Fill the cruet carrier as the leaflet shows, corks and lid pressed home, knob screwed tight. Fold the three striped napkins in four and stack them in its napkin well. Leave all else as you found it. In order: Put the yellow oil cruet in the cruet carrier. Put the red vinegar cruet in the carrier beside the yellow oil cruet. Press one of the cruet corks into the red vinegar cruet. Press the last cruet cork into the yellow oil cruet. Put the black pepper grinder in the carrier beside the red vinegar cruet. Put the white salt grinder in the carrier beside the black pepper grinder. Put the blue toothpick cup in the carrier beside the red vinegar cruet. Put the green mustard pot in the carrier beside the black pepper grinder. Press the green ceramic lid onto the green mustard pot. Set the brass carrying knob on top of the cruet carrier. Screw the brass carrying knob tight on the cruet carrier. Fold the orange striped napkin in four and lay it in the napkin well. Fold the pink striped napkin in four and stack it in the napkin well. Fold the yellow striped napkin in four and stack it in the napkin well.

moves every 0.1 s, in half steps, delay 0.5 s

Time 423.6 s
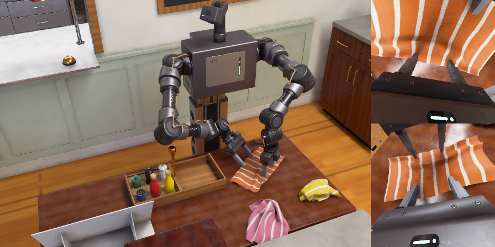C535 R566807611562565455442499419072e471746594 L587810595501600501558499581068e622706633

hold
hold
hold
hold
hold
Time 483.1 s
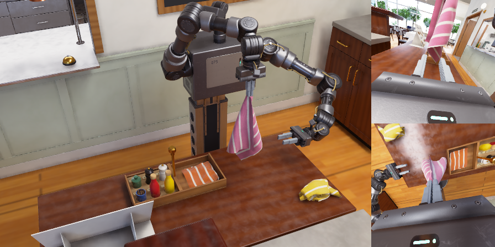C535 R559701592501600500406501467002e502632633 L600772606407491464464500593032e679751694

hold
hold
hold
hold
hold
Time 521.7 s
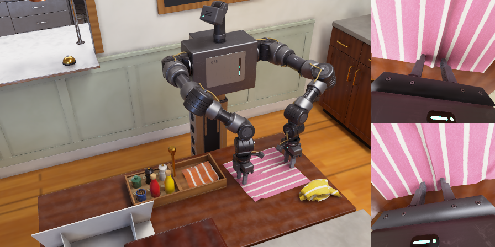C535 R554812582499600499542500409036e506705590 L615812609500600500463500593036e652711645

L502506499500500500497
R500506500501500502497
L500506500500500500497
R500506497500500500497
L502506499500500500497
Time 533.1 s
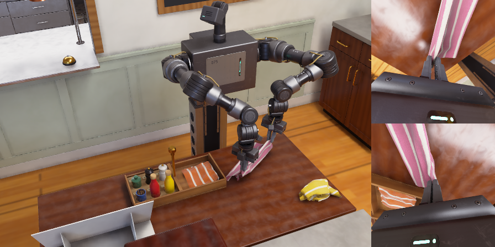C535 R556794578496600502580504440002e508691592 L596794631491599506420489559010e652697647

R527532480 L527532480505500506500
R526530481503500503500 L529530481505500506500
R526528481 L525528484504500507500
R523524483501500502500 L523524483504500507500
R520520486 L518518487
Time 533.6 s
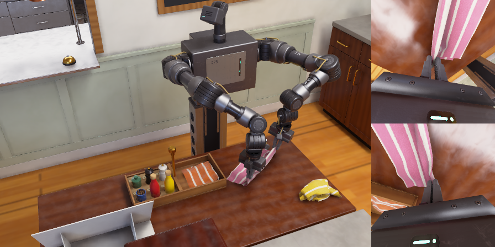C535 R563801573494600504580508441002e518701595 L602802626485598511421481558010e657704649

R517514489 L517514489503500503500
R515510490 L515510490503500503500
R511508491 L511508491
R508506494 L508506494501500502500
hold
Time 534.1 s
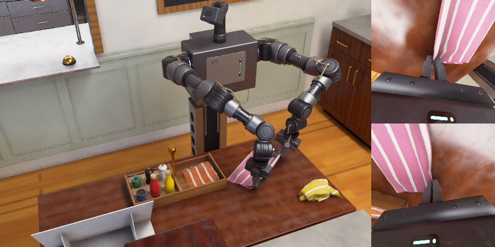C535 R569808569492599506580510441002e529710601 L608808622479597515422474558010e659709650

hold
hold
R500498500500500500522 L498500501500500500515
hold
L500500500
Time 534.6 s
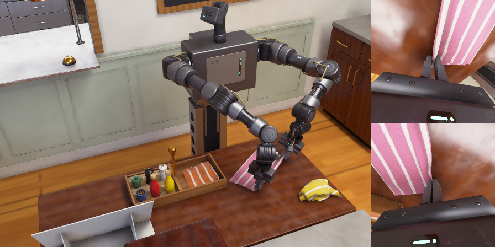C535 R571810567492599506580510441002e533714604 L611810620477596516423472557010e658711650

hold
hold
hold
hold
hold
R504500499 L503498497
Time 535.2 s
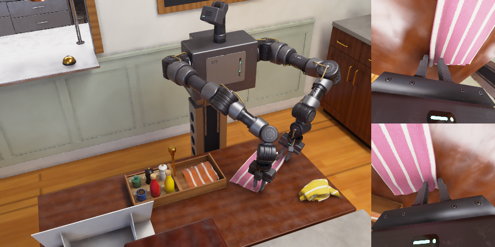C535 R571810567492599506580510441024e533714604 L610810620477596517423472557025e658711650

R507500496499500498500 L506498495499500498500
R513500491497500497500 L513496491497500497500
R517498486496500495500 L518494487496500495500
R521494485496500495500 L520490486495500494500
R520486486496500495500 L518484487495500491500
R513474491495500494500 L512474492494500490500
R506464495496500493500 L505464496494500490500e497464500
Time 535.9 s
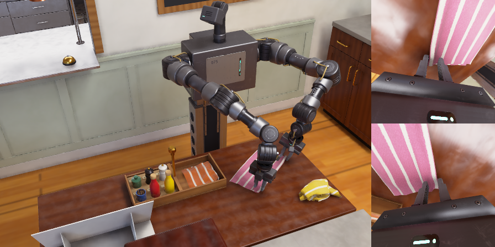C535 R572810566493600505580509441024e534715605 L612810619478596516423473557025e658710650

R499456498496502493500 L499458498491500489500e500458503
R495454504498504494500 L497454500492502488500
R492456512499510493500 L494458500492508488500
R488464523504516492500 L492464496497516490500
R482470531507524489500 L488470495497524490500
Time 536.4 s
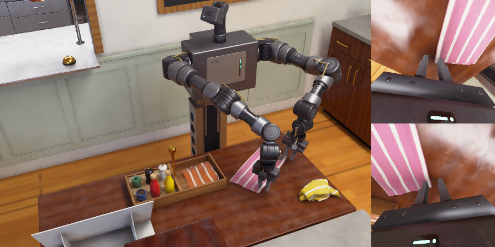C535 R576806564497600502581503441024e534713605 L615806617485598511421481558025e659705650

R479476537510530487500 L485474492499530490500
R477478541510534484500 L482478491501534489500
R477478541510536484500 L482478491501536489500
R478478542511536485500 L482478491501538489500
R478480542510536487500 L482478491501536492500
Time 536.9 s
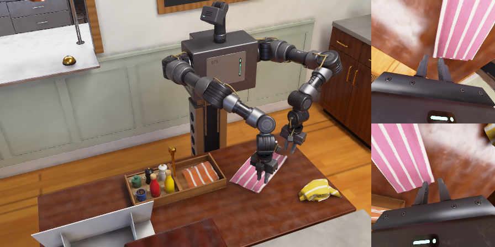C535 R574796567504600502574499433024e522702597 L614796616494600507426491566025e655697649

R478480542510534487500 L484480490501536492500
R477480541511534485500 L484480490499536490500e456470482
R477478541511534485500 L482480491501536489500
R477478541511536485500 L482478489501536489500
R481480540508536485500 L481480487501536492500
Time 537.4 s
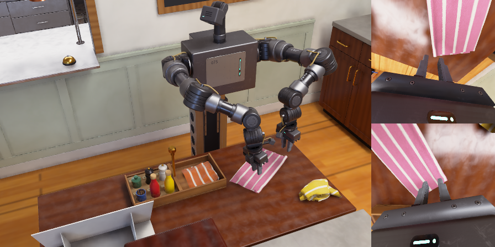C535 R569791577517598506551496414024e502699589 L610791614505600507448497585025e646691644

R487486540504536486500 L483484483500536494500
R494490542502536487500 L482488479500538497500
R498492544500536487500 L482494476500538500500
R498494544500536487500 L480496473498538501500
R498494544498536488500 L481496471498536501500
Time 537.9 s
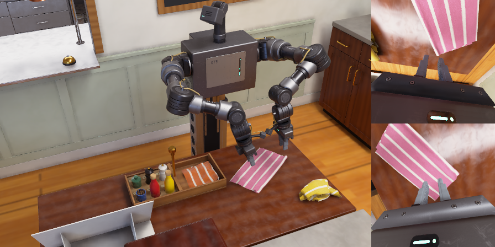C535 R564786587531595506524499403024e484701585 L605786611515599504475499597025e636684640

R498494544498536488500 L480494470498536501500
R498496544498538488500 L481496471501538502500
R498496541498538488500 L480496473501538502500e475490495
R498496541498536488500 L480496473500538503500
R497494542497536490500 L478494471498536501500
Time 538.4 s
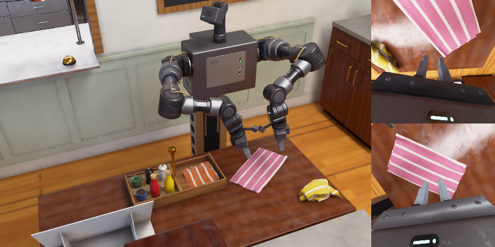C535 R563784597541591495494497400024e477704585 L601784605516599499506500600025e630682638

R497494542497536490500 L478496474498536501500
R498494541498536488500 L480496473501536502500
R498494538498534488500e599452526 L482496476501534502500
R497496531498528491500e598446532 L485498479500526500500
R497496521499520496500e580450532 L490498488498518501500
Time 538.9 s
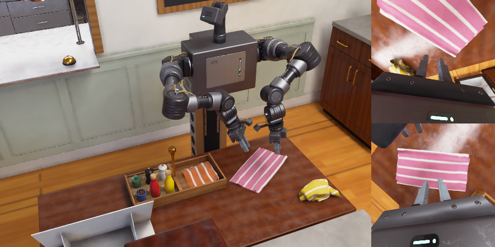C535 R562783607546586480464497407024e484704585 L596783599514599495537500593025e624681637

Re538474517 L495498494
hold
L499500498
hold
hold
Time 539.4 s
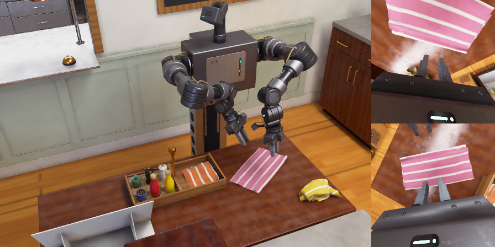C535 R562782615546582467442499418024e505694591 L592783593512599492558500581025e620680636

R503506500499500498528 L501506502501500502528
R505514496497500497500 L498514501
R508528491495500494500 L497528500504500505500
R513536484494500490500 L495540497505502506500
R516544481491500487500 L495548497505500506500
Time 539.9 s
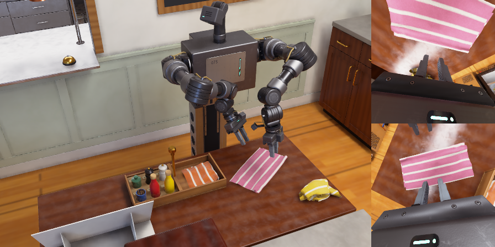C535 R562781615546582466441500419024e507693591 L591782593511599492559500581025e620680636

R516546481491500487500 L493550498504500507500
R517548483491500487500 L492550499504500507500
R515548484491500487500e444592487 L494550500505500509500
R514546486492500488500 L493546498505500506500
R511542488492500488500 L494542500504500505500e505548493
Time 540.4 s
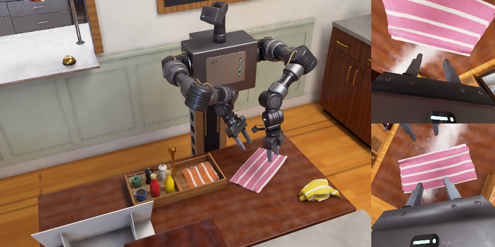C535 R564788613550578463441500419052e505703589 L591789593508600495560500580053e621686634

R508536494 L496536501503500503500
R505530496495500494500 L498530501
R506526500496498495500 L498528501500500503500
R503528500496498495500e453542506 L500528503
R503526500498500494500 L498526501501500502500
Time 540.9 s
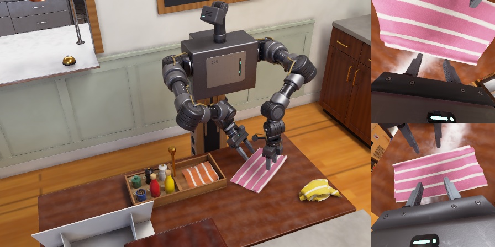C535 R568799609558570458441500420052e493725587 L589801592502600499560500580053e621697632

R502524499498500494500 L498524501
R502516499 L498518501
R502510499 L500512500
R503502500499500498500 L500506500
L498502501
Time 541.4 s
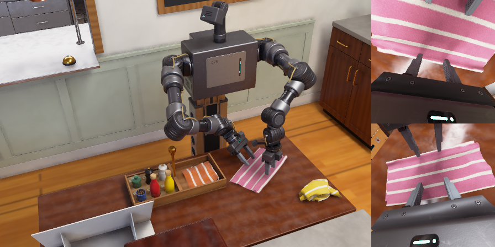C535 R568807608560566455440499420052e482737589 L589808593500600500559500580053e622703632

R500500500
hold
hold
hold
hold
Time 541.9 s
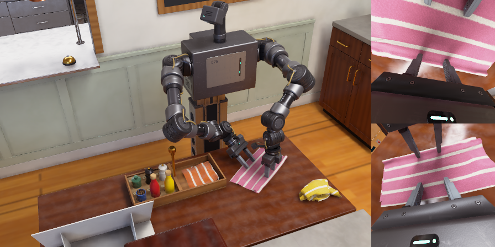C535 R568810608561565454440500420052e482738589 L589811593500600500559500580053e621706631

hold
R501500502 L500500500
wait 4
R500502500 L500504500
R500504500 L500506500
R500506500 L500506500
R498506501 L500504500
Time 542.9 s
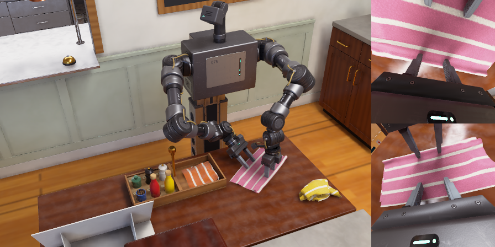C535 R569810608561565454440500420052e482738589 L588811593500600500559500580053e621706631

L500506500
L500506500
L500506500
hold
hold
R500506500501500502497 L500506500501500502497
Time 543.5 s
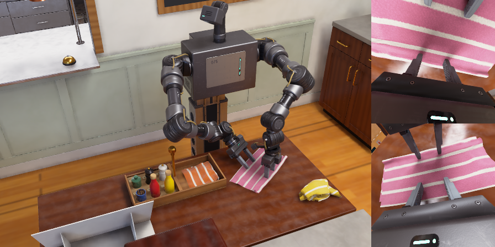C535 R569810608561564454440500420052e483738589 L588812593500600500559500580053e621707631

L500506500501500502496
L500506500500500500508
R498508501500498500497 L501506502500500500497
hold
R500506500500500503497 L500504500
hold
R499506498501500502497 L500506500500500500497
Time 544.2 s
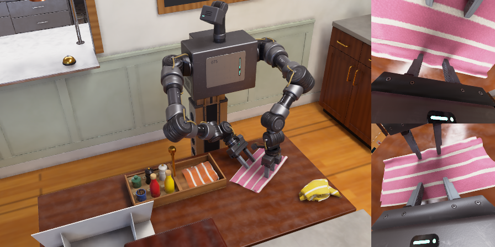C535 R569810608561564454440500420049e483738589 L588812593500600500559500580049e621707631

hold
R497508500501500502497 L500506500500500500497
hold
R499506498500500503497 L502504499500500500497
hold
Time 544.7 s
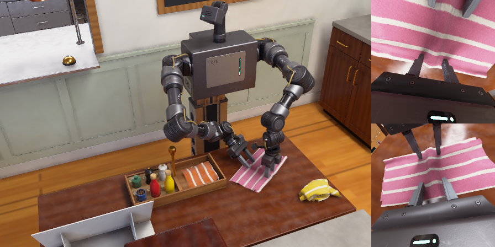C535 R569810608561564454440500420041e483738589 L588812593500600500559500580043e621707631

R499506498500500500497 L502506499500500500497
hold
R499508498501500502497 L500506500500500500497
hold
R500506500500500503497 L500506500501500502497
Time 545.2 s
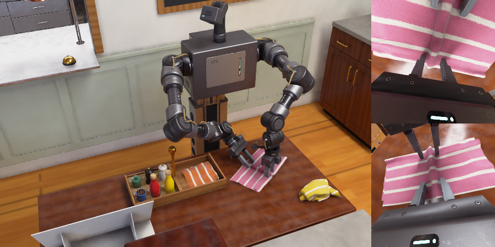C535 R569810608561564454440500420035e483738589 L588812593500600500559500581038e621707631

hold
R500508500500500500497 L500504500500500500497
L500506500
R497506500501498502497 L500506500500500500497
hold
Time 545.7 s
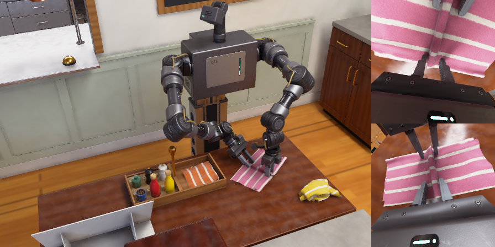C535 R569810608561564454440500420027e483738589 L588812593500600500559500581029e621707631

R499506498501500502497 L502506499501500502497
hold
R499508498500500503497 L500506500500500500497
hold
R499506498501500502497 L500504500500500500497
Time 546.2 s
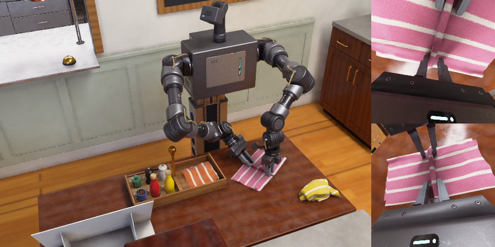C535 R569810608562564455441500419021e483738589 L588812593500600500559500581024e621707631

hold
R499508498500500500497 L500506500500500500497
hold
R498506501 L500506500500500500497
hold
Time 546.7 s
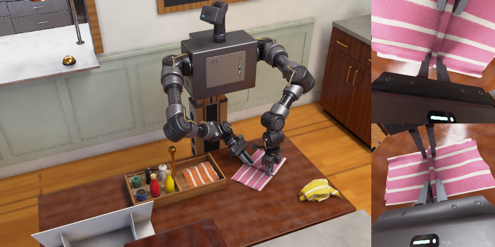C535 R569810608561564454441500420013e483738589 L588812593500600500559500581016e621707631

hold
L502506499500500500497
hold
L501506502
hold
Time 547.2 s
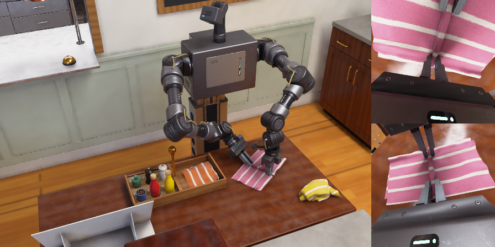C535 R569810608562564454440500420011e483738589 L588812593500600500559500581011e621707631

hold
L503506500503500500497
hold
L503506500500500500497
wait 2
L503506500502500499504
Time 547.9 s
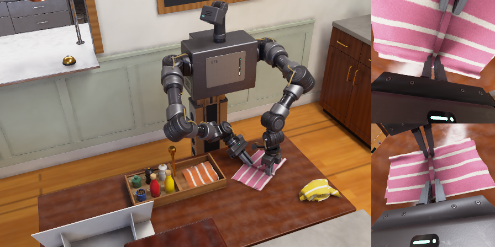C535 R569810608562564454440500420011e483738589 L588812593500600500559501581003e621707631

hold
hold
hold
hold
L503506500500500500500
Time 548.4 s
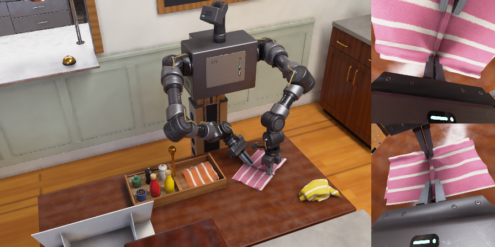C535 R569810608562564454440500420011e483738589 L588812593499600500559501581003e621707631

R499506498501500502540
R500506500501500502540e487516503 L503502500
R498504501501500502540e483518504 L503498500
R498500501500500503527e480520504 L500490500
R497496500e484512503 L500484500
R500494500e487506500 L500480500
R500492500e492500499 L501478502
R500492500 L500480500
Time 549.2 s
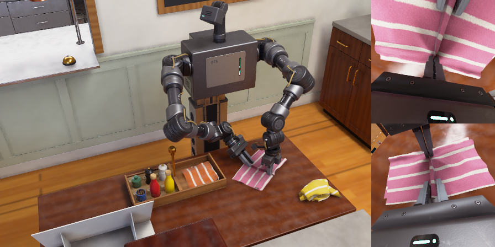C535 R569810608562564454440500420032e482739589 L588812593500600500559500581003e621707631

R498494501 L500484500
R500494500 L500488500
L500492500
hold
hold
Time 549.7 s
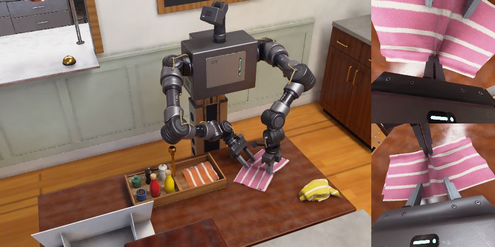C535 R569809608561565454440499420052e479741590 L588808593500600500559500581003e622703632

hold
hold
hold
R499500498
hold
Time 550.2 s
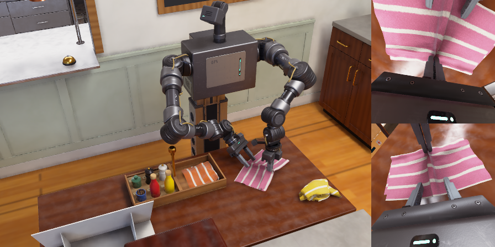C535 R569808608561565454440499420052e479741590 L588806593500600500559500581003e622702632

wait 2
R503502500
R504504499
R506506498
R507508496
R506506498
R504504499
R503502500
hold
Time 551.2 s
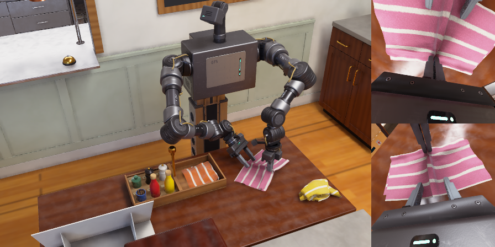C535 R569808607561565454440499420052e479741590 L588806593500600500559500581003e622702632

hold
hold
R500500500
R500502500
R500506500
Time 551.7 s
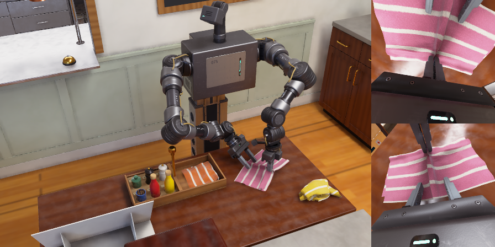C535 R570810607561565454440499420052e480742590 L588806593500600500559500581003e622702632

R500506500
R500506500
hold
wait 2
R500506500500498500497
hold
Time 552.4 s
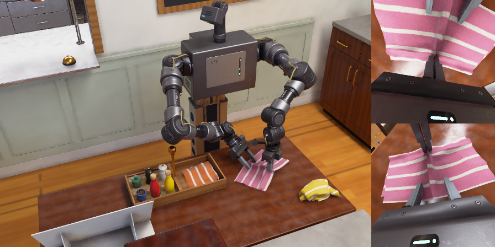C535 R570810607561564454440500420052e480742590 L588806593500600500559500581003e622702632

hold
R500506500501500502497
hold
R499506498501500502497
hold
R500506500500500503497
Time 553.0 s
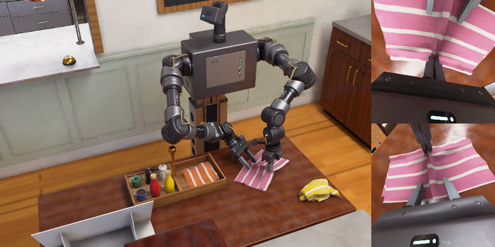C535 R570810607562564454441500419049e480741590 L588806593500600500559500581003e622702632

hold
R500506500500500500497
R499504498500500500500
R499506498500500500497
hold
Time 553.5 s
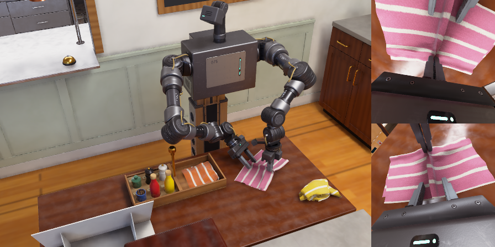C535 R570810607562564455441500419041e480741590 L588806593500600500559500581003e622702632

R500506500501500502497
hold
R500504500500500503497
hold
R500506500500500500497
